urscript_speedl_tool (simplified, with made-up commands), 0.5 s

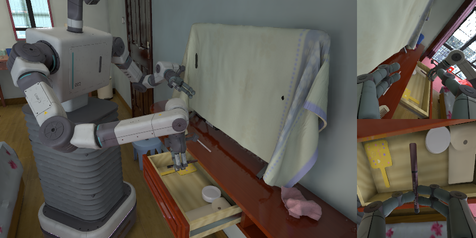R 6 529 756, 3 100 6, 34 5 -94, 3, tips 0 -11 129, 12 9 130, -12 9 130. L 43 326 1061, 50 29 -82, -67 -47 -58, 75, tips 0 52 146, 12 -41 143, -12 -41 143. Camera 656, 1 40 92, 100 -2 0

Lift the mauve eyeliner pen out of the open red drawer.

right: speedl(in_tool([0.008, -0.073, -0.072, 0.48, 0.44, 0.15]), a=5)
right: rq_move(255)
right: set_thumb([0.000, 0.000, 0.000])
right: set_index([0.000, 0.000, 0.000])
right: set_middle([0.000, 0.000, 0.000])
left: speedl(in_tool([-0.062, 0.075, 0.133, 0.05, -0.25, -0.21]), a=5)
left: rq_move(178)
left: set_thumb([0.000, -0.033, -0.030])
left: set_index([0.000, 0.034, -0.014])
left: set_middle([0.000, 0.034, -0.014])
